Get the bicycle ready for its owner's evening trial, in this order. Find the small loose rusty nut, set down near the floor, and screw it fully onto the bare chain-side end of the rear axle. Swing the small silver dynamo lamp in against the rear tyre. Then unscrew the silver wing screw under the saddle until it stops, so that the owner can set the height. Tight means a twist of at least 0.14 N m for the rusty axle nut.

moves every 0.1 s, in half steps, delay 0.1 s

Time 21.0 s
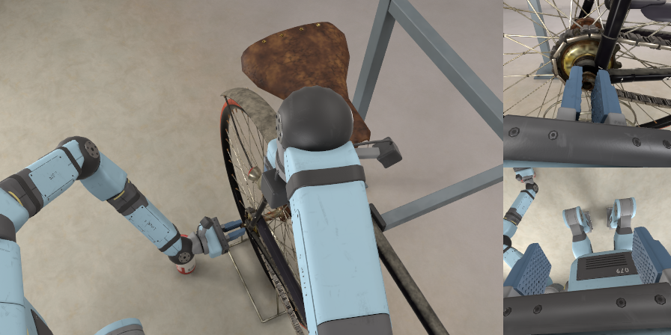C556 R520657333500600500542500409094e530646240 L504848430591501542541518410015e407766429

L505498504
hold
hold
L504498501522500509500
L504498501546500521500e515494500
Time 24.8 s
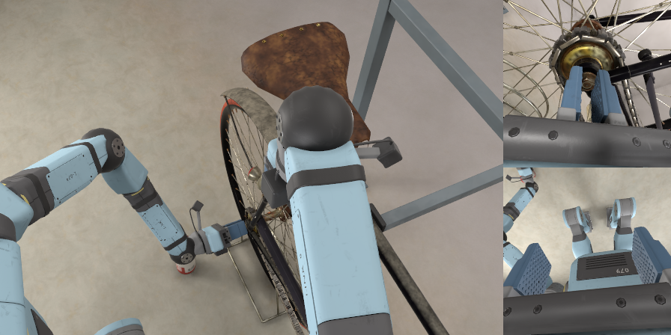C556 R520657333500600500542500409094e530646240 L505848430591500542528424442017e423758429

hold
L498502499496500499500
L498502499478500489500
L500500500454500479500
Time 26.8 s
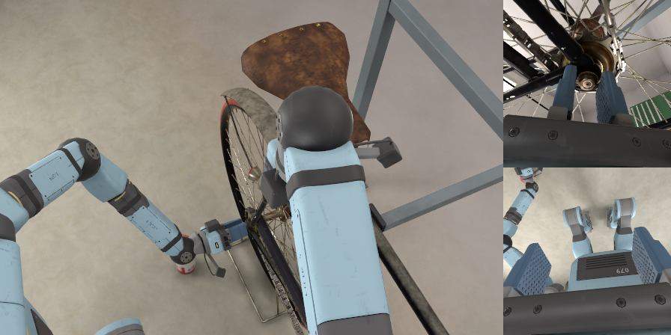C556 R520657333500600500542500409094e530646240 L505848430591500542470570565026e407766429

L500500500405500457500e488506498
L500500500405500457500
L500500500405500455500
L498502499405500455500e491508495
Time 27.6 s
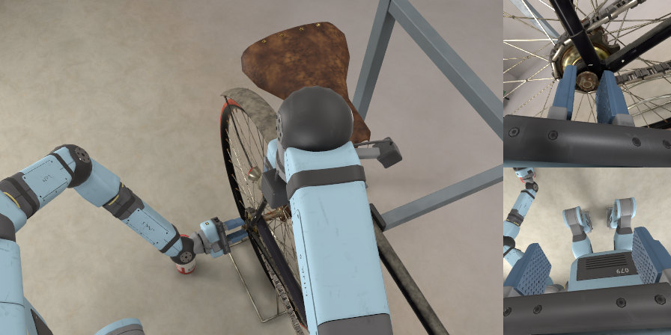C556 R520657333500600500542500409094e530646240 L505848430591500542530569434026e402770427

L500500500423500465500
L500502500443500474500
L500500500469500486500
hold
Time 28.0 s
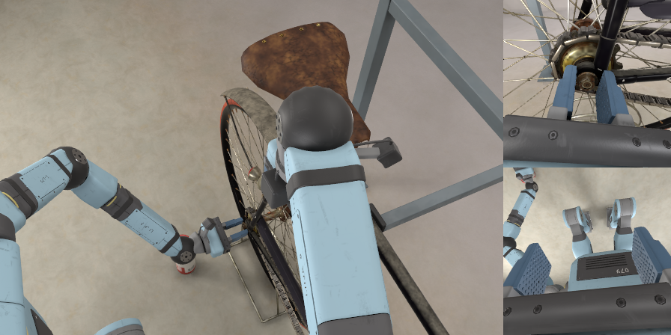C556 R520657333500600500542500409094e530646240 L505848430591500542541519411026e400771426

hold
L500500500500500500474
hold
hold
hold
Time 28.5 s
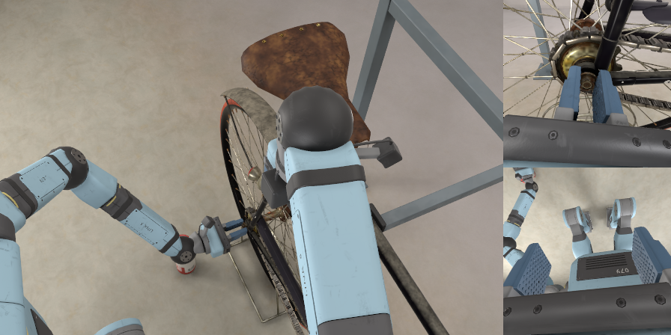C556 R520657333500600500542500409094e530646240 L505848430591501542541517410015e399771426

L500500500504500501500
L500500500522500509500e507496504
L500500500546500521500
L500500500569500533500
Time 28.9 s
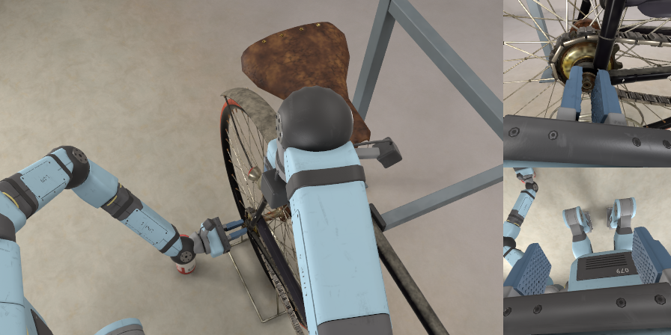C556 R520657333500600500542500409094e530646240 L505848430591500542540530413015e400771426

L500500500586500540500e511492504
L500500500594500542500
L499500502595500545500
L499500502595500545500e513490504
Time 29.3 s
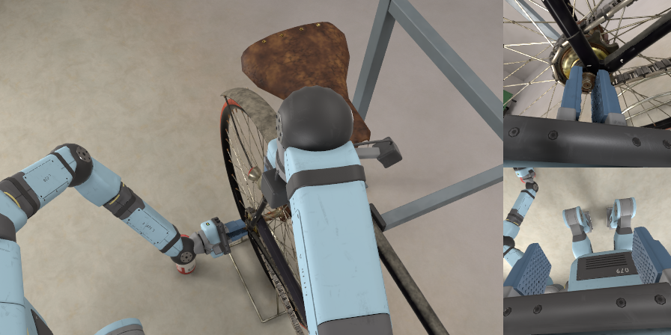C556 R520657333500600500542500409094e530646240 L505848430591500542522585453015e402770427

L499500502595502543500
L499498502595502545500
L499498502595500545500e513490506
L499498502595500543500
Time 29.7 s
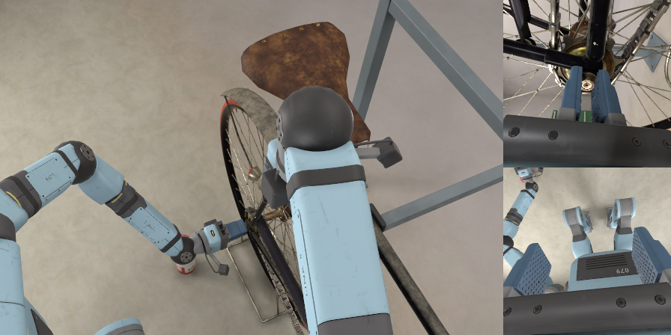C556 R520657333500600500542500409094e530646240 L505848430591501542489597522015e404768428

L499498502595500543500
L499498502595500543500e516490503
L499498502597500546500
L501498503597500546500
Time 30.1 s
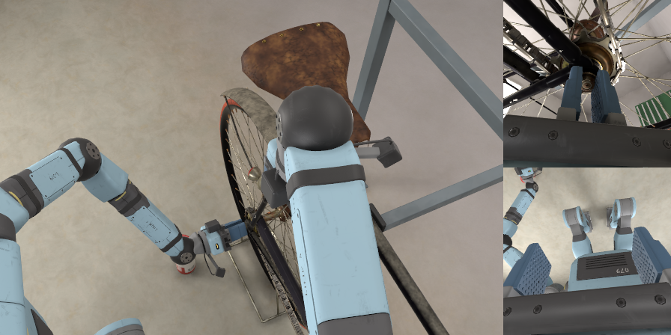C556 R520657333500600500542500409094e530646240 L505848430591501542463550579015e408766429

L501498503595502543500e516490503
L500496500595502543500
L500496500595500545500e518488504
L500496500595500543500
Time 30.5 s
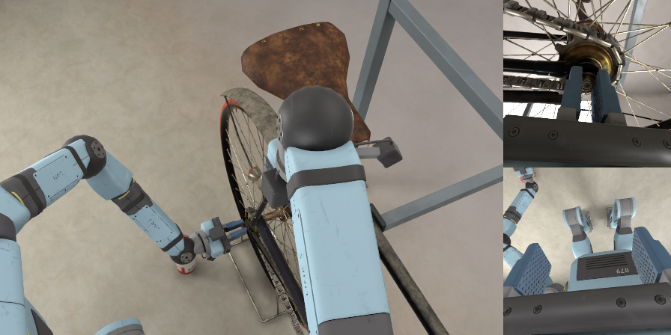C556 R520657333500600500542500409094e530646240 L505848430591501542460472587015e411764429

L502498501595502543500
L502498501595500545500e520488502
L501498498595500545500
L501498498595502545500
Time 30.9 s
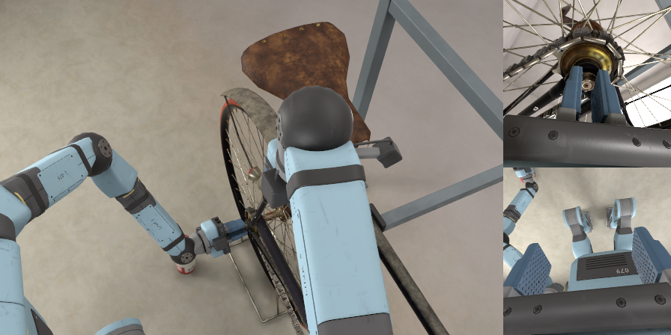C556 R520657333500600500542500409094e530646240 L505848430591500542480412543015e415762429

L501498498595502545500e523486501
L501498498595502545500
L503498499591502544500
L501500498577500535500
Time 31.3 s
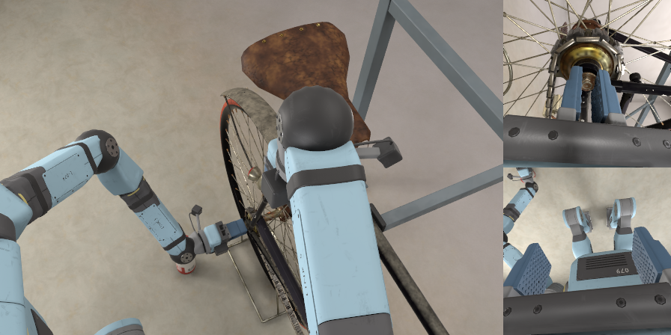C556 R520657333500600500542500409094e530646240 L505848430591501542513405473015e419759430

L501500498557500526500e520492498
L501500498531500516500
hold
hold
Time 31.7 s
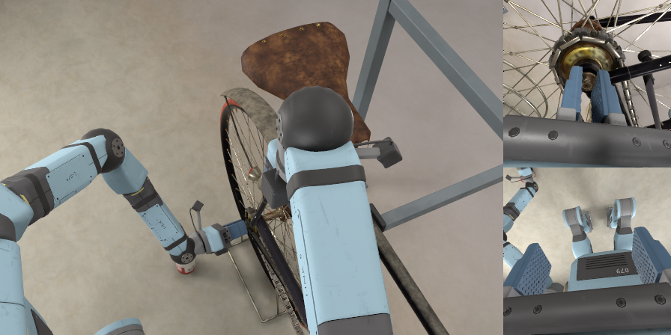C556 R520657333500600500542500409094e530646240 L505848430591500542527424442015e423758429

L501500498500502500511
hold
hold
hold
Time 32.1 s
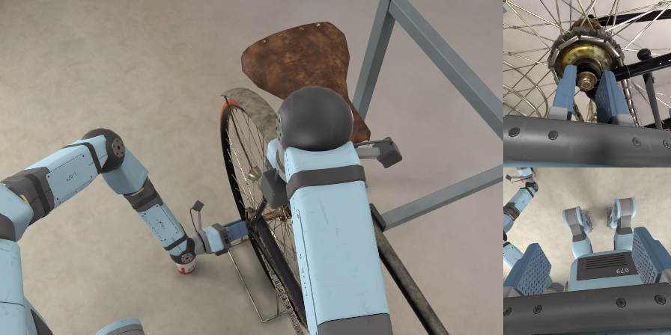C556 R520657333500600500542500409094e530646240 L505848430591500542527424441026e423758429

L499500502494500498500
L499500502476500490500
L498500499456500480500
L498500499433498468500
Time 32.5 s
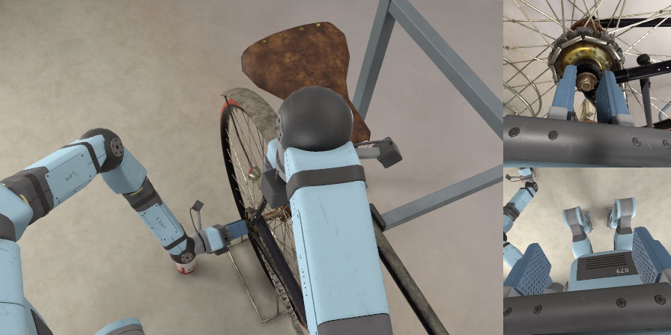C556 R520657333500600500542500409094e530646240 L505848430591501541523416451026e422758429

L500500500414498460500e481510500
L500500500407500456500
L500502500405500455500
L500502500405500455500e481510500
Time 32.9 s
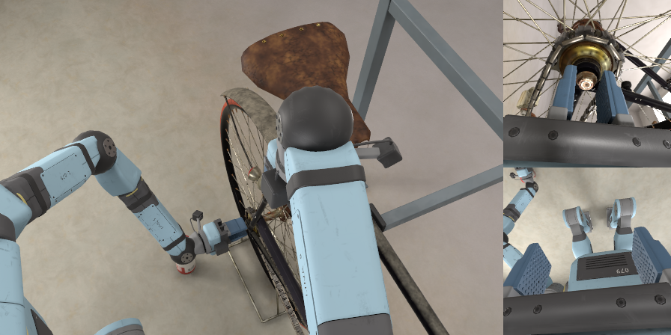C556 R520657333500600500542500409094e530646240 L505848430591500542494401514026e418760430

L500500500405500455500
L500498500405500455500
L500500500405500455500e484508499
L500500500405500455500
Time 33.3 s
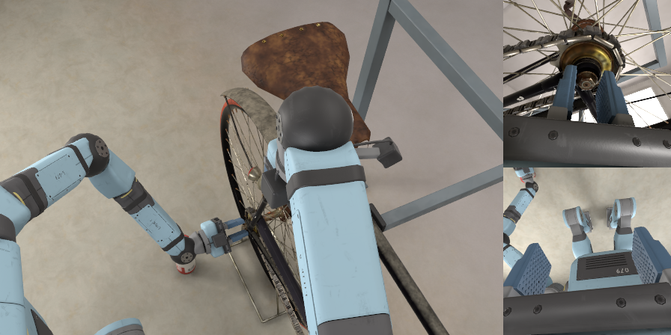C556 R520657333500600500542500409094e530646240 L505848430591500542466442574026e413763430

L500500500405500455500
L498500499405500455500e486508498
L498500499407500456500
L500500500407500456500
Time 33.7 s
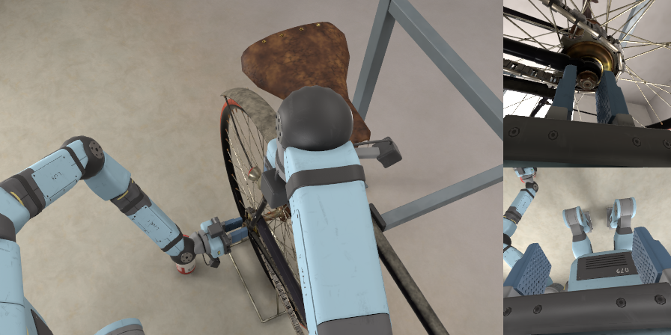C556 R520657333500600500542500409094e530646240 L505848430591500542459518589026e410765429

L500500500405500457500e488508498
L500500500405500457500
L502500501405500455500
L500502500405500455500e489508496
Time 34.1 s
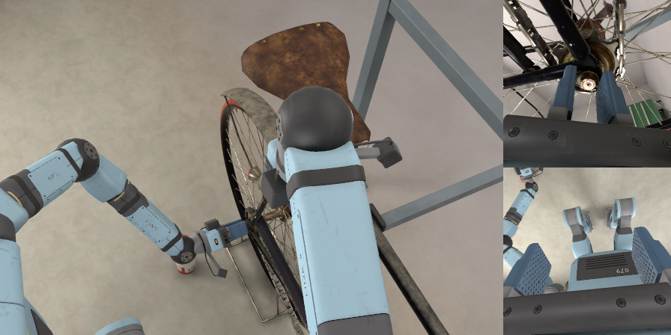C556 R520657333500600500542500409094e530646240 L505848430591501542476583551026e406767429

L500500500405500455500
L500498500405500455500
L498500499405500457500e490506497
L500500500405500457500
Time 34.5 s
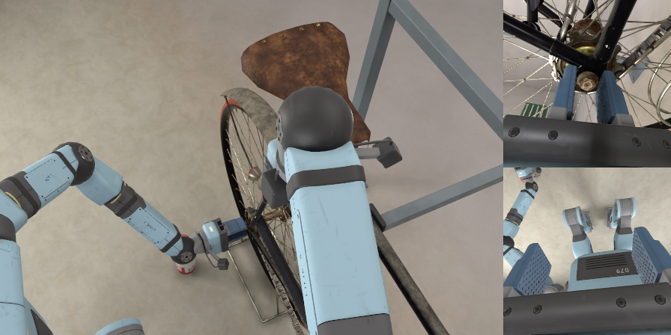C556 R520657333500600500542500409094e530646240 L505848430591500542508598481026e403769428

L500500500405500455500
L500500500405498455500e490508497
L500500500408500458500
L500500500423500465500
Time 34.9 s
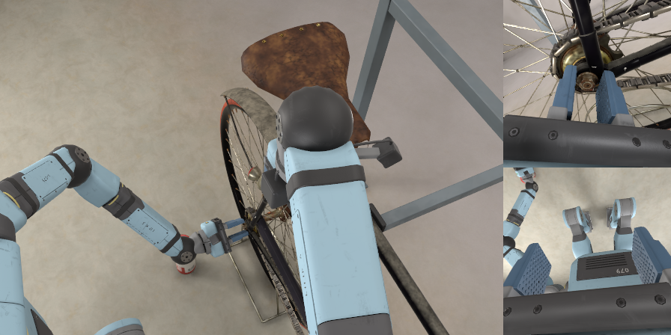C556 R520657333500600500542500409094e530646240 L505848430591500542535554423026e401770427

L500500500443500474500
L500500500469500484500
hold
hold
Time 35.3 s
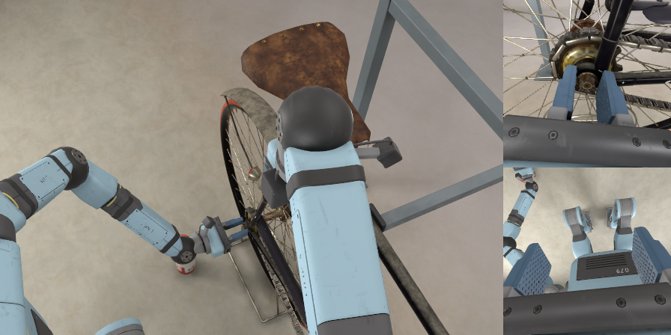C556 R520657333500600500542500409094e530646240 L505848430591500542541517411026e400772426

L500500500500500500474
hold
hold
hold
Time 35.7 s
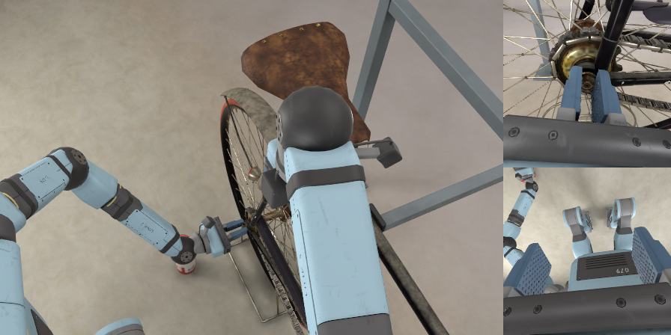C556 R520657333500600500542500409094e530646240 L505848430591500542541517411015e399772426

L500500500503500503500
L500500500524500512500e507494504
L500500500546500521500
L500500500567500532500
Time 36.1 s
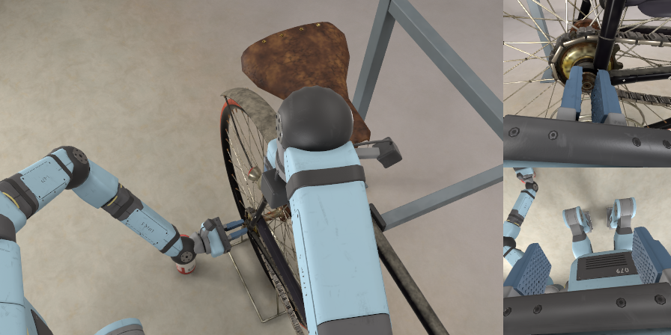C556 R520657333500600500542500409094e530646240 L505848430591500542540531414015e400771426

L500500500586500540500e510492503
L500500500593500544500
L500500500595500545500
L499500502595500545500e513490506
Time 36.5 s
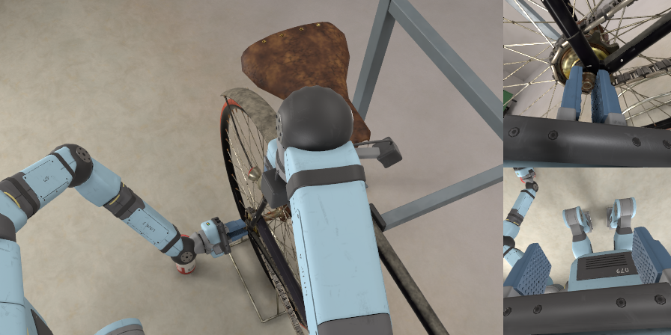C556 R520657333500600500542500409094e530646240 L505848430591500542522585453015e402770427

L499500502595500545500
L499500502595502545500
L499498502595500545500e513488504
L499498502595500545500
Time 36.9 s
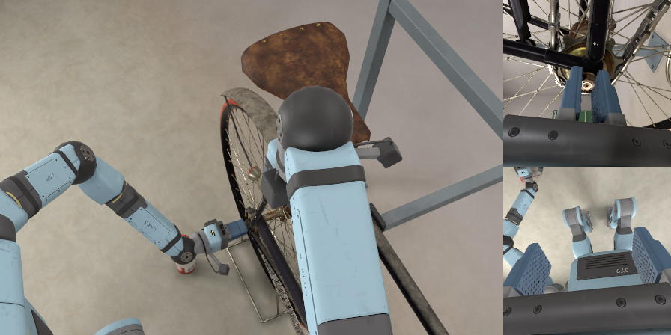C556 R520657333500600500542500409094e530646240 L505848430591500542489597523015e404768428

L499498502595500545500
L499498502595500543500e513490504
L499498502595500543500
L502498501595500545500
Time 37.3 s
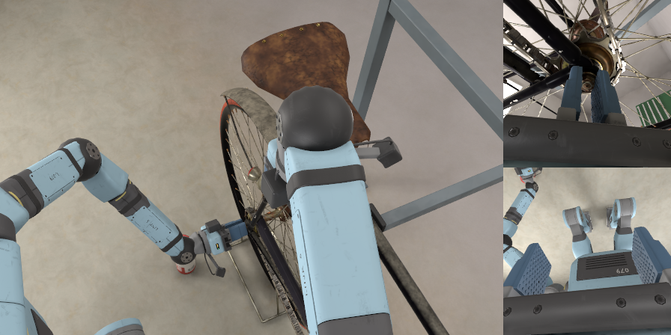C556 R520657333500600500542500409094e530646240 L505848430591500542463550579015e408766429

L502498501595500545500e516488503
L500498500595502543500
L500498500595502545500
L500498500595500545500e518488504
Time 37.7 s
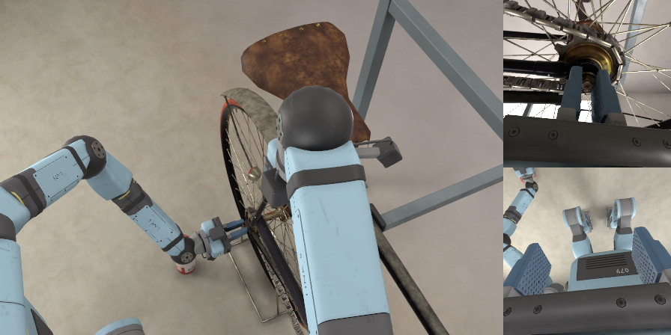C556 R520657333500600500542500409094e530646240 L505848430591500542460472587015e411764429

L500498500595502543500
L502498501595502545500
L500498500595500545500e520488502
L500498500595500543500
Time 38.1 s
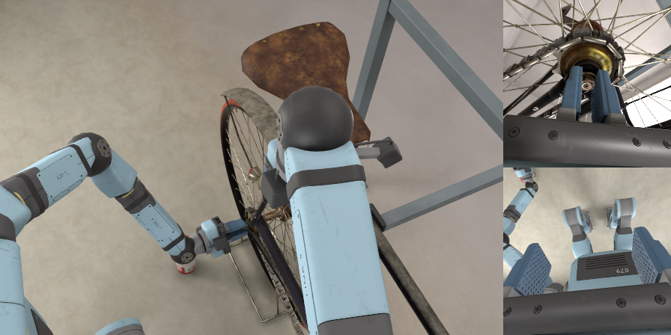C556 R520657333500600500542500409094e530646240 L505848430591501542481412543015e414762430

L501498498595502545500
L500498500595502545500e523486501
L501498498592502542500
L503500499577500535500
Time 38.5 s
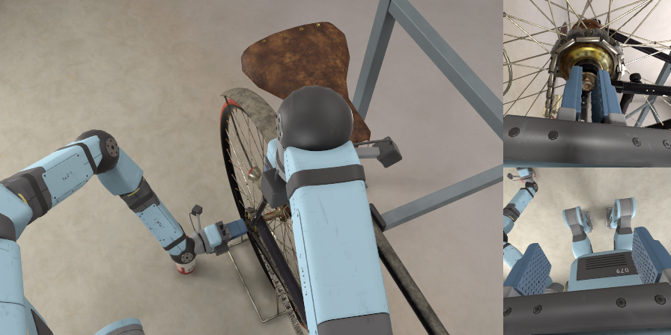C556 R520657333500600500542500409094e530646240 L505848430591500542513405473015e419760430

L502500501557500526500
L500500500531500516500
L500500500511500506500
hold
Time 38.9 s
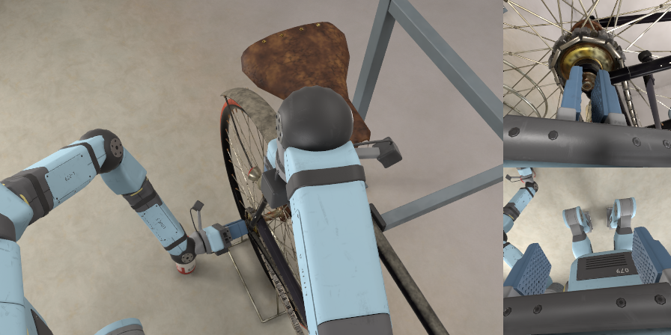C556 R520657333500600500542500409094e530646240 L505848430591500542527423442015e422758429

hold
L500500500498500499511
hold
hold
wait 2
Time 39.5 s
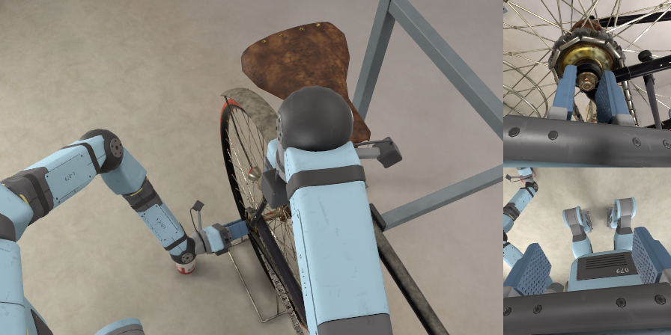C556 R520657333500600500542500409094e530646240 L505848430591500542527423442026e422758429

hold
L500500500489500494500
L500500500467500485500e497500501
L500500500443500474500
L500498500422500462500
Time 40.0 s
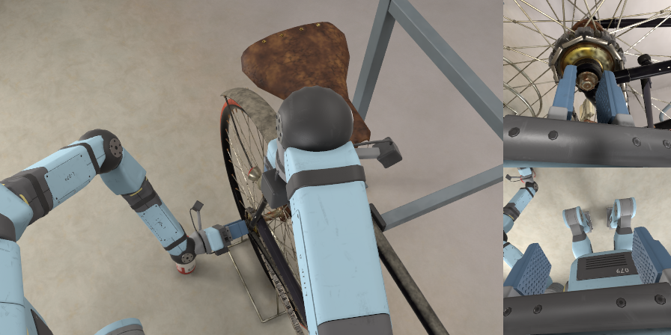C556 R520657333500600500542500409094e530646240 L505848430591501542523416451026e421759429

L500500500408500458500
L501500498405500455500e484510499
L500500500405500455500
L498500499407500456500
